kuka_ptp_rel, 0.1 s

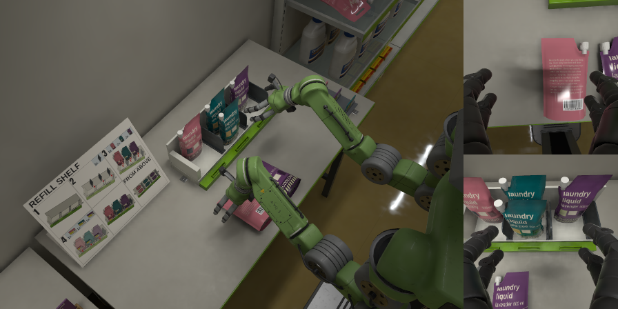R joints 0 -6 79 54 30 -98 120, 679 -198 1055, 71 0 -71, 0 -100 0, 107, tips 18 -61 147, 18 61 147, -18 61 147, -18 -61 147. L joints -11 -12 92 31 40 -121 137, 565 107 934, 23 -2 -97, -9 -100 0, 124, tips 19 70 147, 18 -70 146, -18 -70 147, -18 70 146. Torso joints 678. Base. Camera 169 651 2195, 34 -45 -83, -80 -60 0

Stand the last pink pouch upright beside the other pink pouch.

R: PTP_REL {A1 -0.01, A2 -0.06, A3 0.04, A4 0.05, A5 0.00, A6 -0.03, A7 0.02}
R: GRIP(106.6)
L: PTP_REL {A1 -1.80, A2 3.84, A3 -2.31, A4 -3.53, A5 0.17, A6 -0.52, A7 2.51}
L: GRIP(124.8)
